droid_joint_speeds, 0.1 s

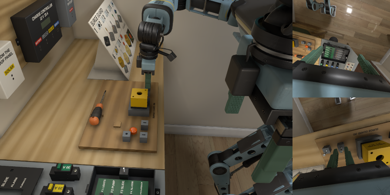R joints 124 41 -103 115 -90 80 -105, 457 -171 74, 1 0 -100, 4 100 0, 20. L joints 32 121 28 121 133 -98 41, 327 351 351, 0 0 -100, 0 100 0, 110. Torso joints 383. Base. Camera 468 561 578, -1 -79 -62, -100 -1 2

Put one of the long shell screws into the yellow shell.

[0.00, 0.00, 0.00, 0.00, 0.00, 0.00, 0.00, 1.00, 0.00, 0.00, 0.00, 0.00, 0.00, 0.00, 0.00, 0.00, 0.000, 0.000, 0.000, 0.00]
